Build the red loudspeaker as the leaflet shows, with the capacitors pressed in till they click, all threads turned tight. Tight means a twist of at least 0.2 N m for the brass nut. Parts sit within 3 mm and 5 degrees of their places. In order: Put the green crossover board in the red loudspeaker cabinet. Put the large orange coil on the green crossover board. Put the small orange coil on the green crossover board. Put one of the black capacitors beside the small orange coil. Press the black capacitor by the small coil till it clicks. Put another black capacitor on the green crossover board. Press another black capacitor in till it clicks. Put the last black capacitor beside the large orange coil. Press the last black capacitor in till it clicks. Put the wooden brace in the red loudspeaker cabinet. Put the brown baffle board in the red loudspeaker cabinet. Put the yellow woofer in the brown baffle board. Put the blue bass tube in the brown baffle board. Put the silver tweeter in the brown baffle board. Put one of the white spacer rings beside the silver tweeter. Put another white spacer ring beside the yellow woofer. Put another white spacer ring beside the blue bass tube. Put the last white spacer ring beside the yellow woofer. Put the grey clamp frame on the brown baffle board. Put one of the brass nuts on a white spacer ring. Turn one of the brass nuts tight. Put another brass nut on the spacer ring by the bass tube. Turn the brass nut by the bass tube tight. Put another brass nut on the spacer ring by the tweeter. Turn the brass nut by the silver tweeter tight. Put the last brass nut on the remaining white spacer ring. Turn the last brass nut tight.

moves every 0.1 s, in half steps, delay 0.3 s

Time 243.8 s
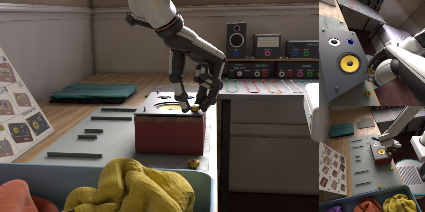C513 R521550482500600499563501578024t522544676i534590678m508590678r486560581l469558574e582421470

R504496501502384501500l502497505
R504498501502386501500r500499507l501498504
R504498501500392503500r500500503l501499504
R506498499500432503500r500500502
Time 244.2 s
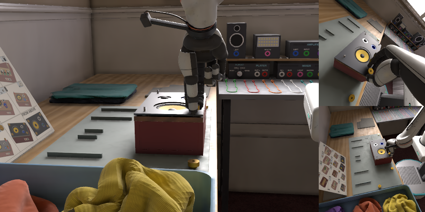C513 R522550482501600499480501598027t522542677i534590678m508590678r486557591l470556581e601413471

R506498499500474503500l500501502
hold
hold
R502500501500504500500t500503500i500498500m501498500
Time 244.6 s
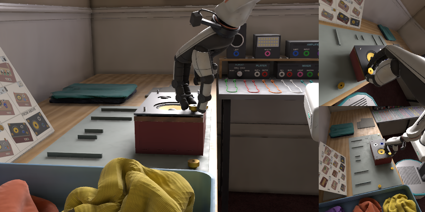C513 R522549482500600500442500581027t522542677i534591678m508590678r486557593l470555584e615410475

R500500503500506500500t500506500i500495500m501495500l501500500
Rm500495500
R502500501500504500500t500504499i499499500m500498499
R502500501500508500500t501514495i499496498m499494497r500500497l500500497
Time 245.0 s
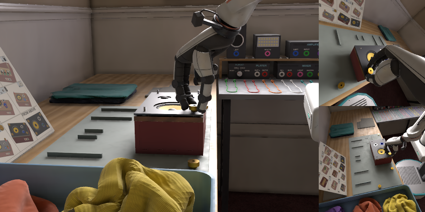C513 R522550482500600500444500583022t522545677i534589678m509588678r486557594l469556585e615410475

R502500501500520500500t502522492i498492497m499490495r500500496l501500496
R499498502500558500500t502520493m499491496r500500496
R498498503500596500500t502524492i498490497m500489495r500500496l501501496
R498498503500612500500t503526490i498489496r500500496
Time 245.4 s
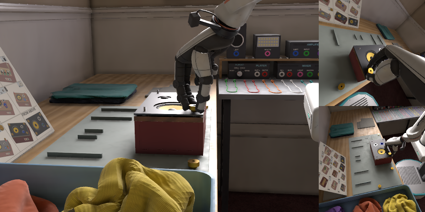C513 R522550482500600500451500587017t522548676i533586677m509587677r486557591l470556582e612411474

R498498503498616499500t504527490i498488496m500489495r500501496l501501497
R499500502498616499500t504526491r500501496l500501497
R500500503498616499500
R500500503498616499500t504524492i498490497m500489496r500501496l500501497
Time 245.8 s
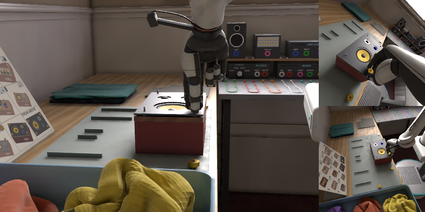C513 R522550482499600500527501596015t520549676i533585677m509585677r486557586l470557578e593416469

R500500503497616498500
R502500504496614499500t504522493m500491497r499501497l500501497
R502500504497616500500t503520494i498491497r499502498l500501498
R502500504497616500500t503519494m499492497
